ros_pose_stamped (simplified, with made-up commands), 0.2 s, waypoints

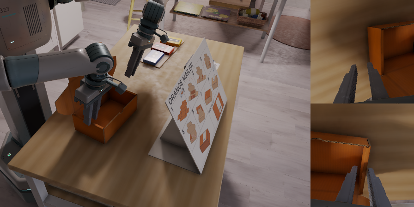R 612 -87 94, -19 -7 -98, 16 -99 4, 24. L 547 182 112, -12 -37 -92, 21 -92 34, 24. Base. Camera 1171 -490 768, -44 60 -67, 78 63 6
right_pose: {position: {x: 0.6122, y: -0.0872, z: 0.0937}, orientation: {x: 0.992, y: 0.077, z: -0.100, w: 0.028}}
right_gripper: {position: 0.0239}
left_pose: {position: {x: 0.5471, y: 0.1823, z: 0.1117}, orientation: {x: 0.976, y: 0.096, z: -0.078, w: 0.181}}
left_gripper: {position: 0.0239}
base: {forward: 0.0000, left: 0.0000, turn_left: 0.000}

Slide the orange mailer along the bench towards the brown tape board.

right_pose: {position: {x: 0.6109, y: -0.0923, z: 0.0609}, orientation: {x: 0.991, y: 0.080, z: -0.104, w: 0.010}}
left_pose: {position: {x: 0.5269, y: 0.2258, z: 0.1119}, orientation: {x: 0.961, y: 0.198, z: -0.082, w: 0.173}}
left_gripper: {position: 0.0639}
base: {forward: -0.0002, left: -0.0001, turn_left: 0.000}
